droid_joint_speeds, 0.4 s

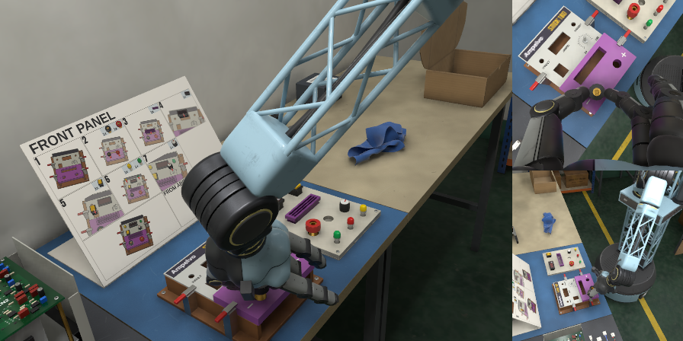R joints -35 55 -8 82 -24 58 -145, 753 246 95, 5 -50 -87, -99 -16 3, 25, tips 0 -27 176, 30 95 177, 0 22 178, -30 107 171. Torso joints 548. Camera 592 814 621, 23 -85 -48, -97 -22 -7

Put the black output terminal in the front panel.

[0.00, 0.03, 0.00, -0.01, 0.00, -0.02, 0.01, 0.93, 0.000, 0.000, 0.000, 0.000, 0.000, 0.000, 0.000, 0.000, 0.000, 0.000, 0.000, 0.000, 0.000]
